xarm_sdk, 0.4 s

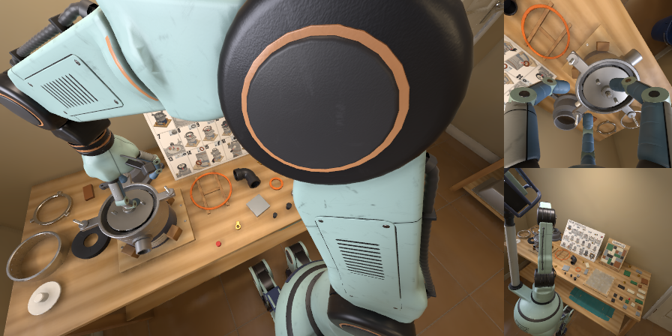R 361 335 229, 1 1 -100, -27 96 1, 67, tips 0 -38 141, 37 22 144, -37 21 144. Base. Camera 42 180 637, 50 -23 -83, -42 -91 0
arm.set_servo_cartesian([360.9, 335.1, 228.6, 179.3, 0.5, -164.6])
arm.set_gripper_position(400)
arm.move_thumb(0.0, -37.8, 140.7)
arm.move_index(37.4, 21.8, 143.8)
arm.move_middle(-37.5, 21.5, 143.7)
base.move(0.0, 0.0, 0.0)

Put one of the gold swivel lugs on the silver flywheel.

arm.set_servo_cartesian([382.3, 225.5, 215.5, 179.8, 0.2, -192.0])
arm.set_gripper_position(656)
arm.move_thumb(0.0, -61.8, 146.5)
arm.move_index(54.8, 31.3, 146.8)
arm.move_middle(-55.0, 31.9, 147.0)
base.move(0.0, -0.1, 0.0)
